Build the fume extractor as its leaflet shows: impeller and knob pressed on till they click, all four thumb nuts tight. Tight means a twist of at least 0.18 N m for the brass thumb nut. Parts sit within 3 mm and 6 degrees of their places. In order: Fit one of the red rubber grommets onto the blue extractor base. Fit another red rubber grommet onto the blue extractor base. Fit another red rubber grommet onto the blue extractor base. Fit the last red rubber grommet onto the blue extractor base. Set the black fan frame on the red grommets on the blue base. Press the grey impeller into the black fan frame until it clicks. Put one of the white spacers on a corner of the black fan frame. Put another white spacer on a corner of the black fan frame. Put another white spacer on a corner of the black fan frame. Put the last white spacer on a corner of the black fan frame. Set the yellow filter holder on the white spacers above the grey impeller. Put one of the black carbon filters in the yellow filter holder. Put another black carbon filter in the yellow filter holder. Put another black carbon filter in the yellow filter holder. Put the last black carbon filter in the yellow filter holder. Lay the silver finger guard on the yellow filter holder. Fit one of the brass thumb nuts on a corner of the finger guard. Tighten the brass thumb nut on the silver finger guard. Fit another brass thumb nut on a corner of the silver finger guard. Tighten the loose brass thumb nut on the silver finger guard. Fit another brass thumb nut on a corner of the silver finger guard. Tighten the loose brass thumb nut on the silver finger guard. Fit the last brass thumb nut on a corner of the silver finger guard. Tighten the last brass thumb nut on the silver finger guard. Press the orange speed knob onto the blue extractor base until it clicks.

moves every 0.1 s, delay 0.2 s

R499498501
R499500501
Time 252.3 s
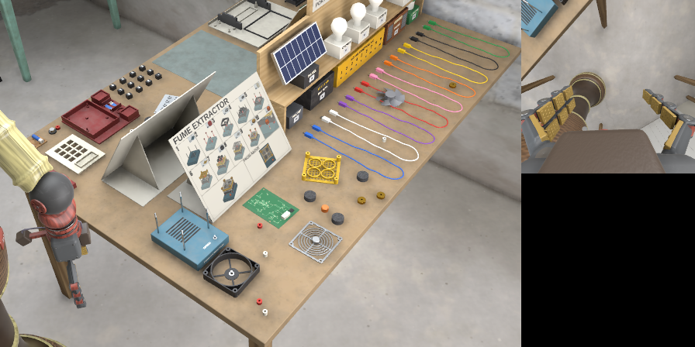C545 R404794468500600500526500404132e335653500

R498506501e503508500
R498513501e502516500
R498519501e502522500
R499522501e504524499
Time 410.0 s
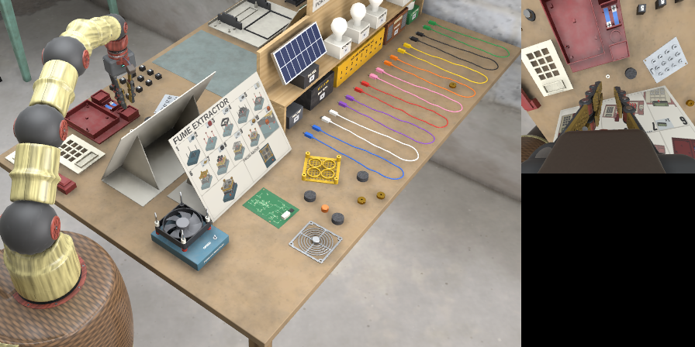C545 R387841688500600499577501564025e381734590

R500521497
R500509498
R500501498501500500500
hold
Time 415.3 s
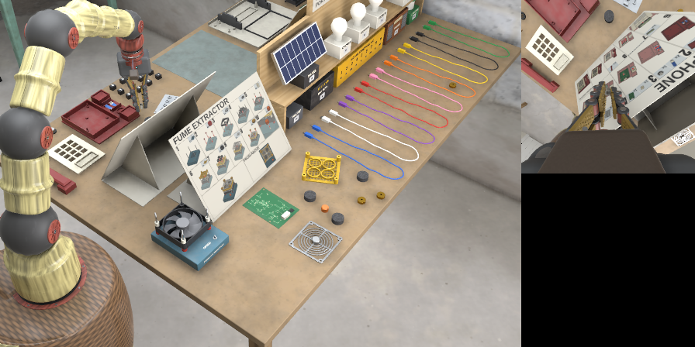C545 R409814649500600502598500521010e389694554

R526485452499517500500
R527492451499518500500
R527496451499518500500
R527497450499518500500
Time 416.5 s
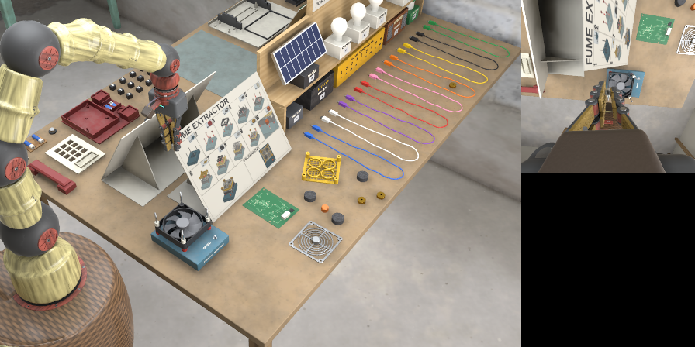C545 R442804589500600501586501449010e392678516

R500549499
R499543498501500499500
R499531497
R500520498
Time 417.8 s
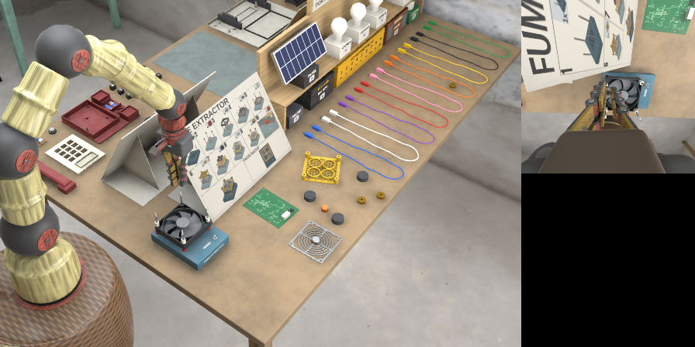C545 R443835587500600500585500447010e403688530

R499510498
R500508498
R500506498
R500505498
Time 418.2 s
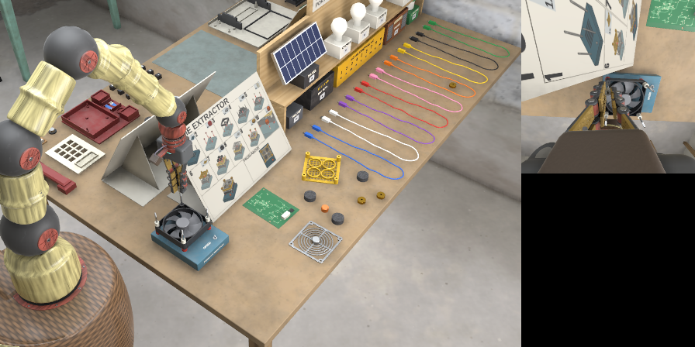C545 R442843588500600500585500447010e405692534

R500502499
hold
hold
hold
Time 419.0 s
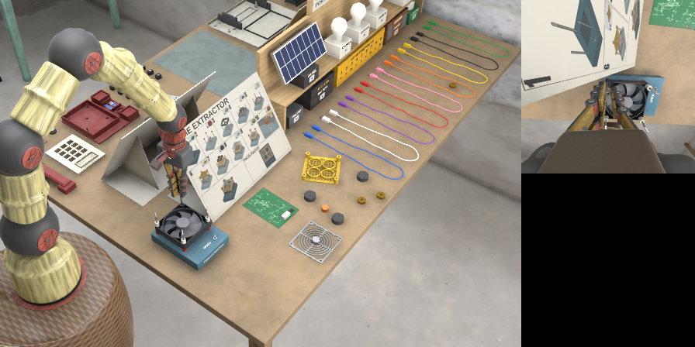C545 R442848587500600500585500447010e406694536

R500515498
R500509498
hold
hold
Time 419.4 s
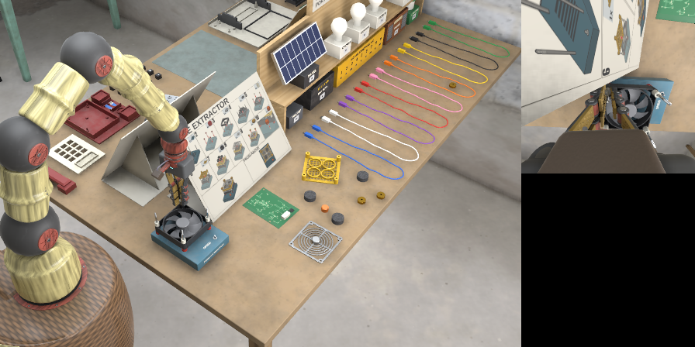C545 R442857588500600500585500447010e410699540

R500499499
hold
R500499499500500500512
hold
hold
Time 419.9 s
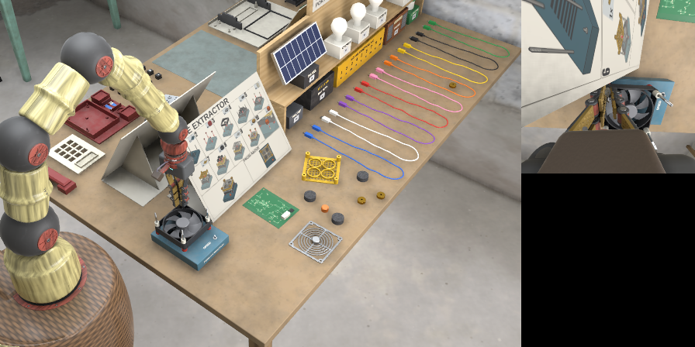C545 R442857587500600500585500447010e410700541

hold
hold
hold
hold
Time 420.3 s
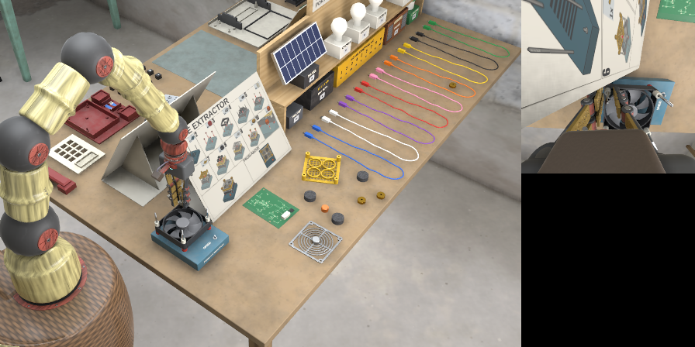C545 R442857588500600500585500447022e410700541

hold
R500491499
R500481499
R500470499
R500462498
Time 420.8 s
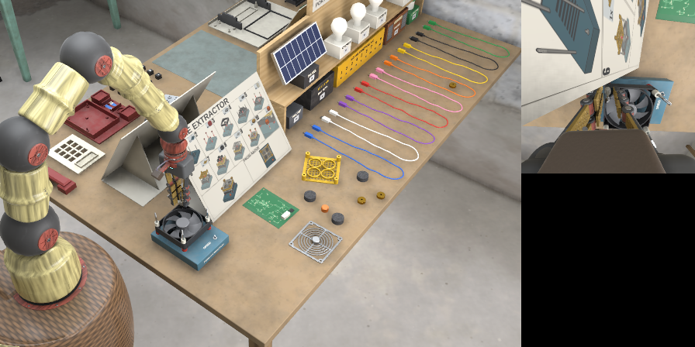C545 R442855588500600500585500447022e410699540

R500456498
R501453499
R501451499
R501450499
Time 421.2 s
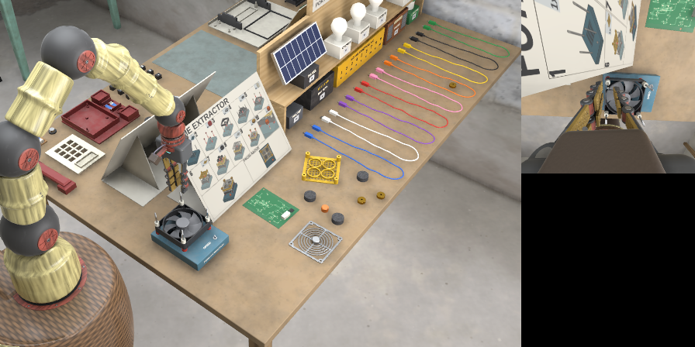C545 R442841587500600500585500447022e404690532

R501451499
R500452499
R500454499
R501459499
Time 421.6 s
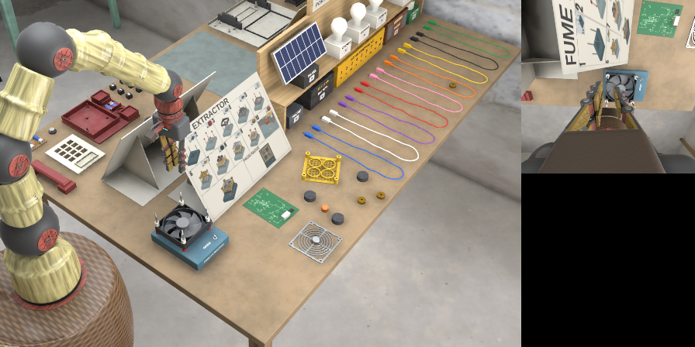C545 R442820587500600501585500447022e396682522

R501468499
R501477499
R501488499
R500495499
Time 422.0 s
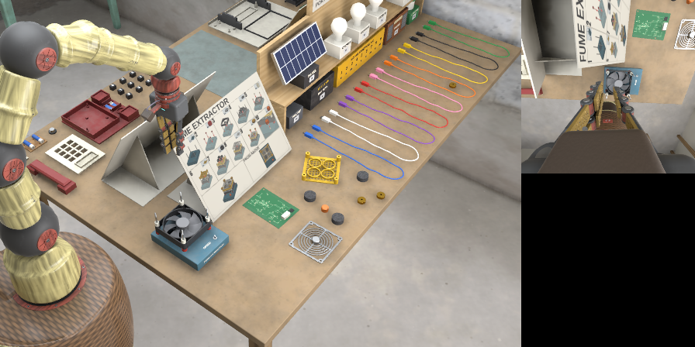C545 R442803587500600500585500447022e391677515

hold
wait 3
R501499498
hold
R500499498
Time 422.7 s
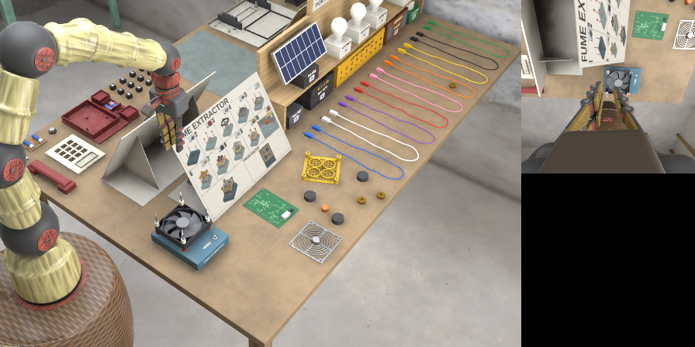C545 R442800588500600500585500447022e391677514

hold
hold
hold
B500498500
B500492500
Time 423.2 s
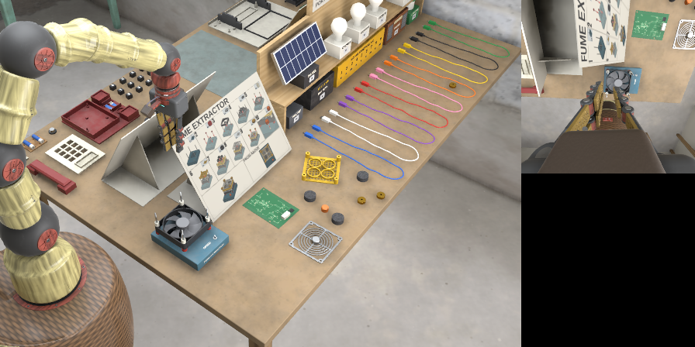C545 R442800587500600500585500447022e391677514

B500483500
B501474499
B501466499
B501458499
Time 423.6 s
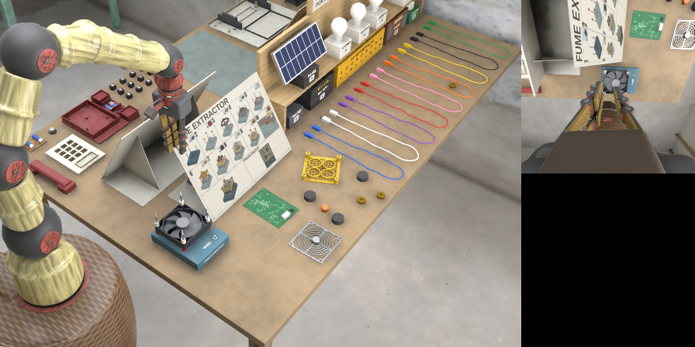C545 R446800585500600500585500447022e394677512

B501451499
B501445499
B501440498
B501436498
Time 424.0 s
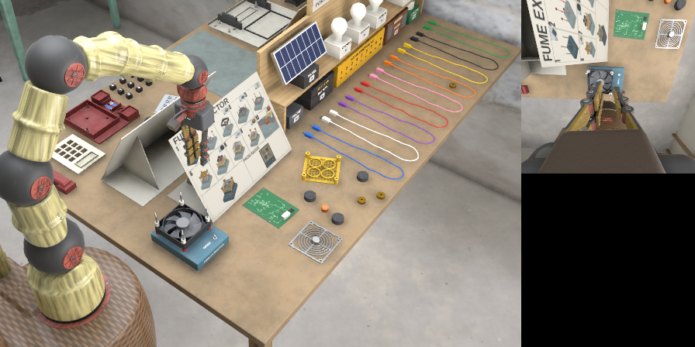C545 R462800573500600500585500447022e408677501

B502433498
B502431498
B501431498
B501431499
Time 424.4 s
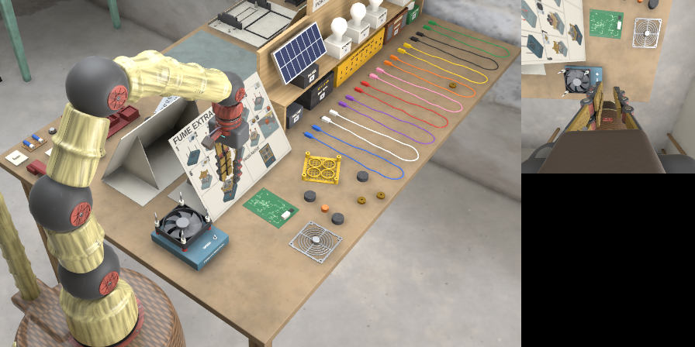C545 R485800556500600500584500446022e430677485

B502433499
B502437498
B501442498
B501447499
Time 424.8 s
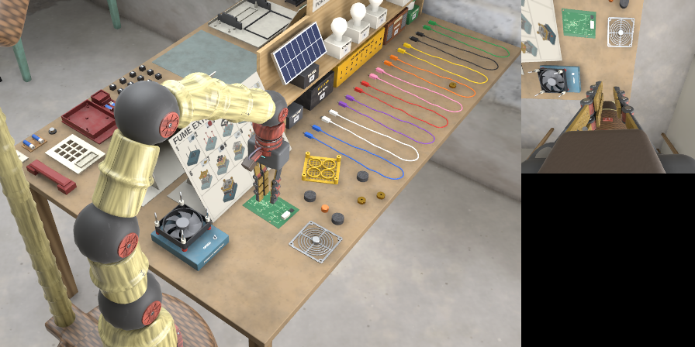C545 R510800538500600500584500446022e454677467

B501453499
B501460499
B500469499
B500477499
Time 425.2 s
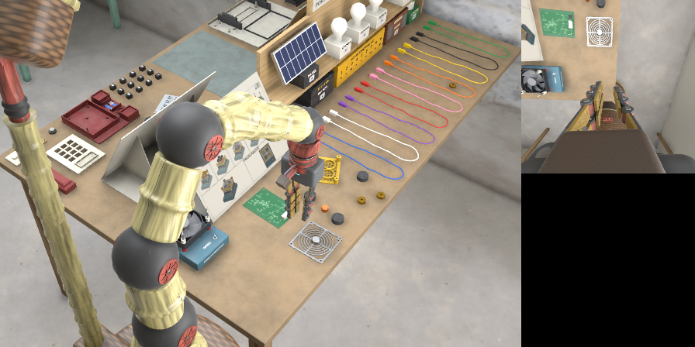C545 R528800524500600500584500446022e473677453

B500486500
B500494501
B501497504
B501495510
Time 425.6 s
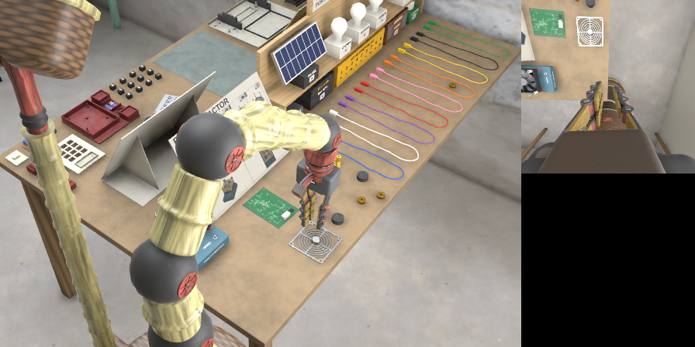C545 R535800519500600500584500446022e481677447

B501490517
B502486524
B503482531
B503478537
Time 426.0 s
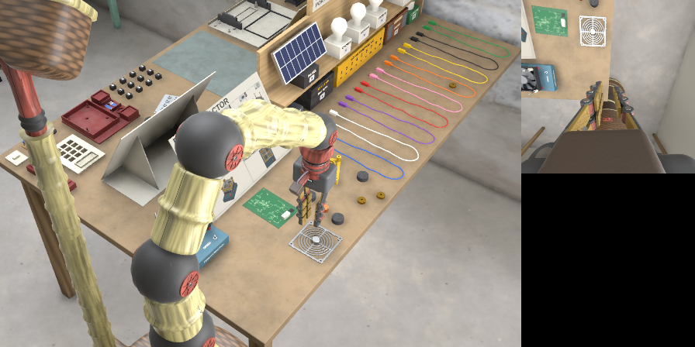C545 R533800520500600500586500449022e483677446

B504474543
B505470549
B505467555
B506464560
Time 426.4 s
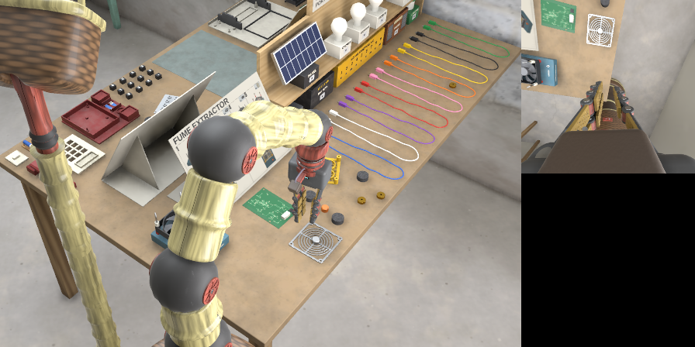C545 R530800523500600500591500459022e488677444

B507461565
B507459569
R501499499 B507457573
B508455576
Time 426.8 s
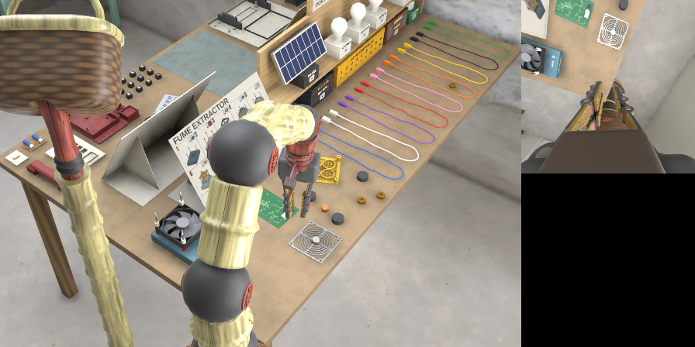C545 R524800527500600500597500474022e496677442

B509453579
B509451581
B509450583
B509450584
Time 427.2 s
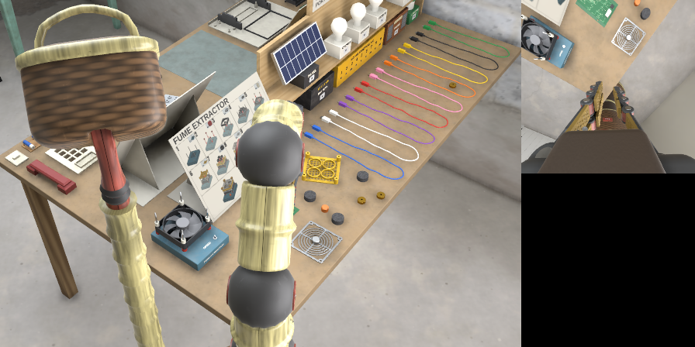C545 R514800531500600500600500500022e508677441

B510449585
B510449585
B509450584
B509450583
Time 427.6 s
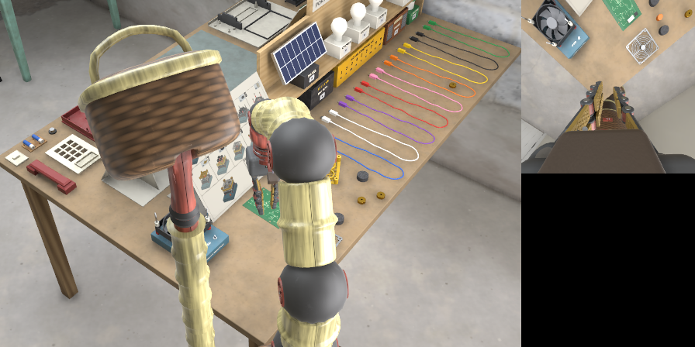C545 R504800532500600500597500525022e520677444

B509451582
B509453579
B508455576
B508456573
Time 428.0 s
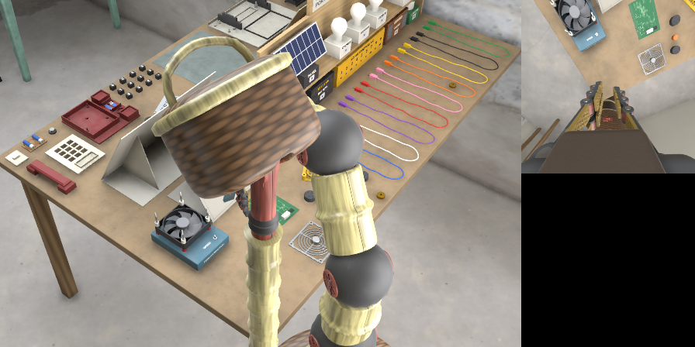C545 R494800530500600500587500549022e531677449

B507458569
B507461565
B506464560
B505467555
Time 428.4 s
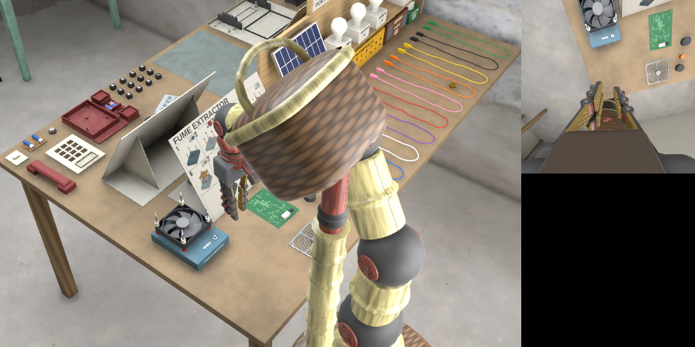C545 R486801527500600500575500566022e540677456

B505471549
B504474544
B503477538
B503481531
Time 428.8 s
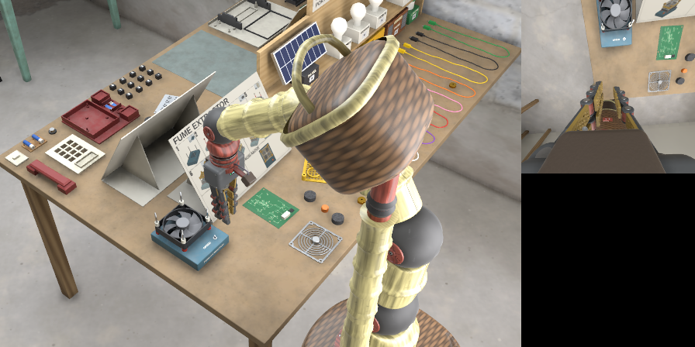C545 R481800524500600500565500576022e546677462

B502486524
B501490517
B501493510
hold
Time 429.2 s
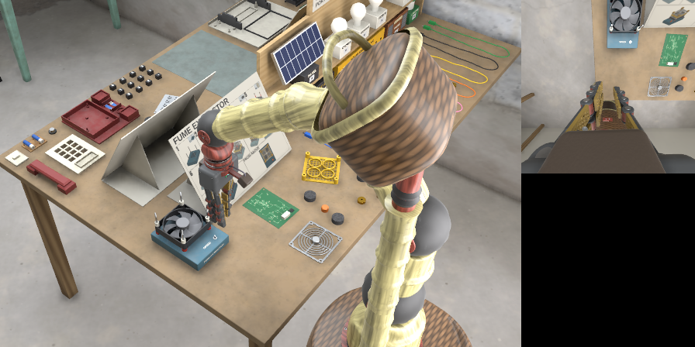C545 R478800522500600500557500582022e548677466

hold
hold
R507502507500499500540
R514506516500498500540
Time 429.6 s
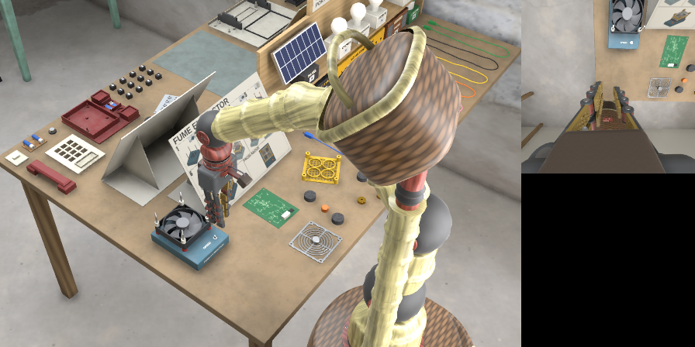C545 R477800521500600500555500583022e549677467

R521511526500498500540
R526514533500497500540
R529517537500496500540
R531519539501496500540
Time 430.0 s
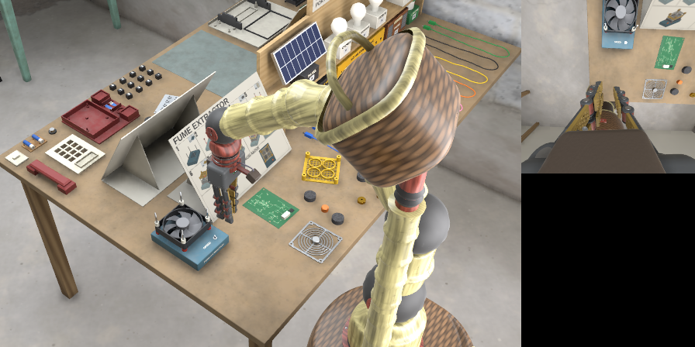C545 R483804529500600500553500585024e549677470

R532519540501496500540
R533518540501496500540
R532518541501496500540
R532519541501496499540
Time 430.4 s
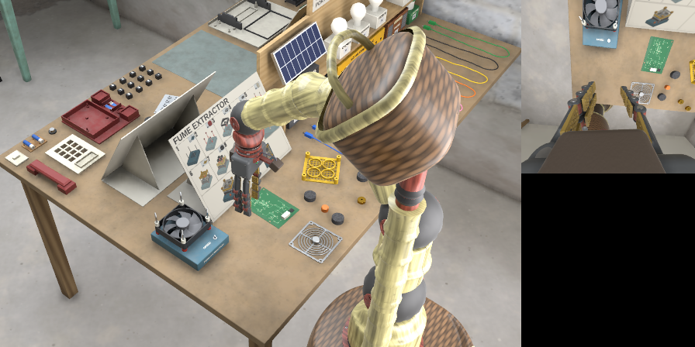C545 R496813546500600499548501588056e548681479

R532519541501496499540
R532519540501495500540
R531518540502495500540
R531518540502496499536
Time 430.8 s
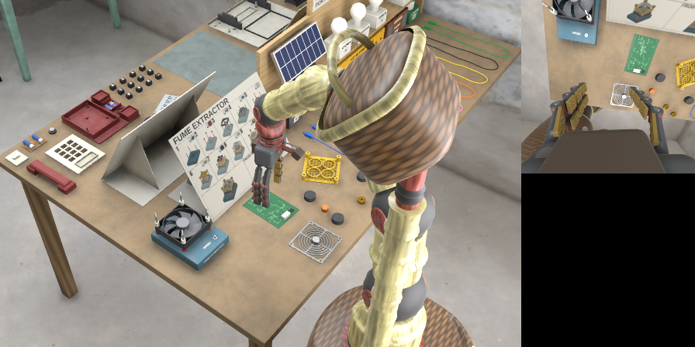C545 R509822565500600498542502591092e549686492

R531518539501496499500
R531519539501496500500
R531519540502496500500
R531518540502496499500
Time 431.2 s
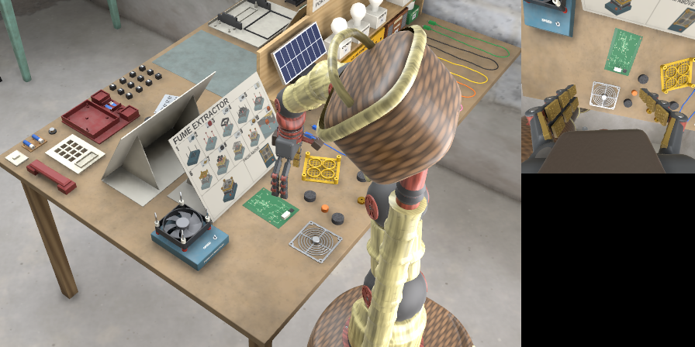C545 R523830582499600499536502593127e551693506

R531518539501496499500
R530518539501496499500
R530518540502496500500
R530518540502496500500
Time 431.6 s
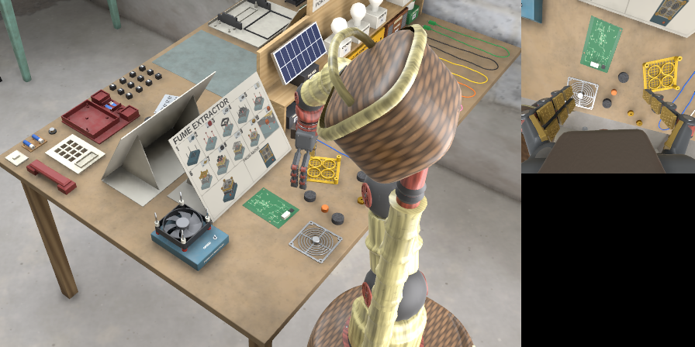C545 R536839600499600498530502595132e555702520

R531518540502496499500
R530518539501496499500
R530518540501496500500
R530518539502496500500
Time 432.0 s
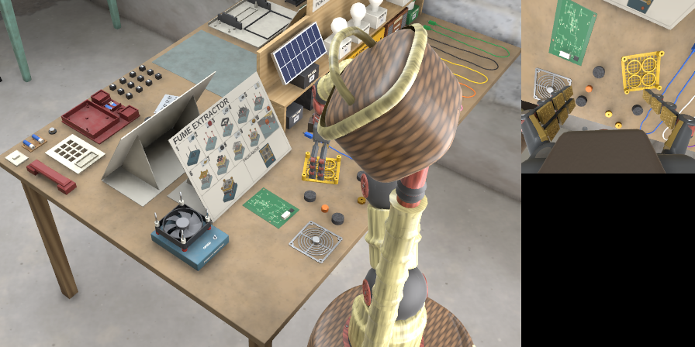C545 R547847616499600499525501597132e561714533

R529518537502496499500
R526517533502496499500
R517517523
R508516512
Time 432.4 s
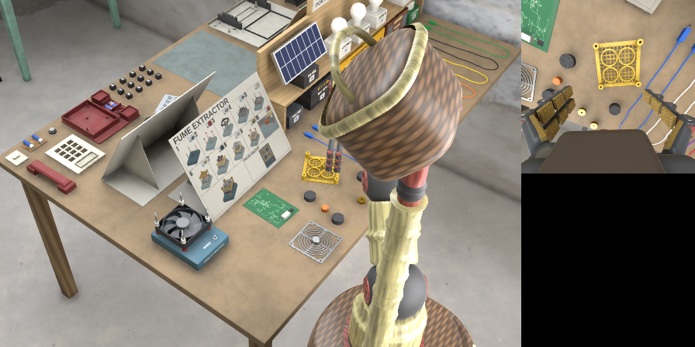C545 R562856635500600499518501598132e567730545

R502509503
hold
hold
hold
